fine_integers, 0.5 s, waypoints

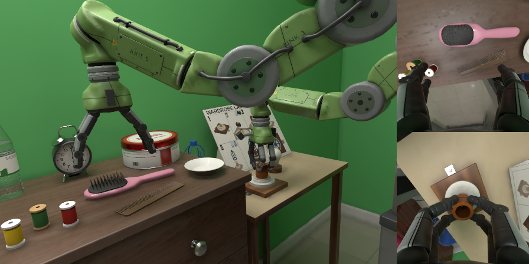R 451 -73 80, 1 0 -100, 98 -20 1, 14, tips 20 -14 146, 18 16 146, -18 16 146, -18 -16 146. L 308 434 267, 0 0 -100, 0 -100 0, 126, tips 18 74 147, 18 -74 147, -18 -74 147, -18 74 147. Base. Camera -263 511 419, 88 -43 -22, -45 -89 -7
45121,-7311,7954,24260,19888,73,1426,1983,-1391,14604,1842,1635,14619,-1842,1607,14577,-1842,-1621,14607,30798,43376,26678,31392,0,-37,12610,1843,7401,14657,1842,-7409,14653,-1842,-7409,14653,-1842,7409,14653,0,0,0

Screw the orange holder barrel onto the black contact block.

45076,-7379,7806,24833,19283,43,2381,1961,-2044,14647,1842,2180,14639,-1842,2165,14592,-1842,-2175,14621,30831,43363,26676,31407,-1,-16,12610,1843,7402,14656,1842,-7410,14652,-1842,-7410,14652,-1842,7410,14652,0,7,2
